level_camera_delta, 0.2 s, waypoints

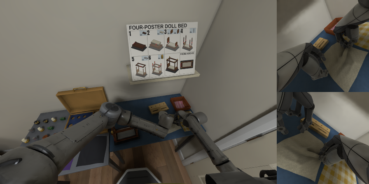R 340 764 405, -5 100 -3, -27 1 96, 0, tips 18 48 132, 26 60 135, 6 56 133, -11 47 60. L 208 734 382, 5 100 -2, -11 -1 -99, 32, tips 15 -26 134, 26 -75 135, 6 -75 135, -11 -43 72. Base. Head -4 45. Camera 784, 0 71 71, 100 0 0

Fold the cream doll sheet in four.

Rt501516493i498491497m500495497r500500500 L504516499500502500501t500501500i500500500m500500500r500500500 B500500500
